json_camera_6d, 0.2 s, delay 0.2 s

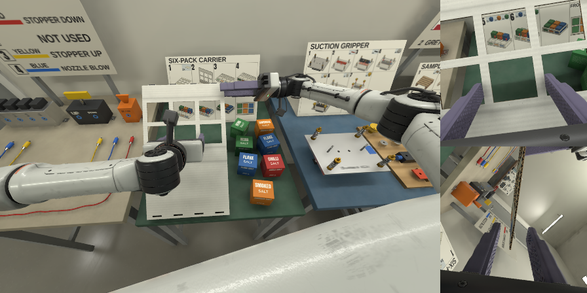R 10 -189 539, -100 6 -5, 4 -5 -100, 42. L -114 -26 517, -5 -26 96, 100 -4 4, 97. Base. Head -15 52. Camera 577, 0 -62 -79
{"right": {"position": [0.010, -0.189, 0.539], "rotation": [0.061, 0.997, -0.043, 0.044, -0.046, -0.998], "gripper": 0.042}, "left": {"position": [-0.114, -0.026, 0.517], "rotation": [-0.032, -0.964, -0.264, 0.998, -0.045, 0.040], "gripper": 0.097}, "base": [0.000, 0.000, 0.000], "head": [-0.262, 0.907]}

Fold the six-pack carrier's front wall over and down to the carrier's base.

{"right": {"position": [0.002, -0.189, 0.539], "rotation": [0.059, 0.997, -0.043, 0.044, -0.046, -0.998], "gripper": 0.025}, "left": {"position": [-0.114, -0.026, 0.517], "rotation": [-0.032, -0.964, -0.264, 0.998, -0.044, 0.040], "gripper": 0.087}, "base": [0.000, 0.000, 0.000], "head": [-0.262, 0.907]}
